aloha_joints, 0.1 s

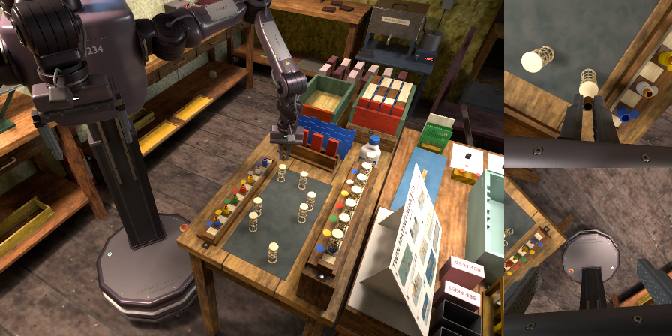R joints 165 -1 -141 98 -24 68 -165, 443 -12 495, 0 0 -100, 0 -100 0, 110. L joints 50 107 -86 107 -54 1 62, 252 540 121, 0 0 -100, -48 -87 0, 11. Torso joints 791. Base. Camera 986 46 864, -66 33 -68, 43 90 2
[0.872, 1.867, -1.497, 1.873, -0.940, 0.010, 1.083, 0.10, 2.874, -0.009, -2.469, 1.715, -0.425, 1.179, -2.881, 1.00, 0.791, 0.000, 0.000, 0.000]

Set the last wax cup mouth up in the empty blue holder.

[0.843, 1.935, -1.589, 1.963, -0.826, -0.026, 1.186, 0.08, 2.873, -0.010, -2.469, 1.714, -0.425, 1.178, -2.881, 1.00, 0.791, 0.000, 0.000, 0.000]
